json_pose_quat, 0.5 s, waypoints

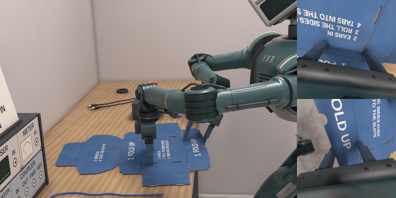R 341 -89 11, 43 9 -90, 90 3 44, 59. L 497 57 15, 0 0 -100, -2 100 0, 101. Base. Camera 426 1420 595, 5 -96 -28, -100 -4 -5
{"right": {"position": [0.341, -0.089, 0.011], "rotation": [0.131, 0.672, 0.705, 0.186], "gripper": 0.059}, "left": {"position": [0.497, 0.057, 0.015], "rotation": [0.002, -0.008, 1.000, 0.000], "gripper": 0.101}, "base": [0.000, 0.000, 0.000]}

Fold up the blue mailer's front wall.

{"right": {"position": [0.371, -0.089, 0.062], "rotation": [0.111, 0.668, 0.706, 0.208], "gripper": 0.054}, "left": {"position": [0.496, 0.057, 0.003], "rotation": [-0.003, -0.003, 1.000, 0.002]}}
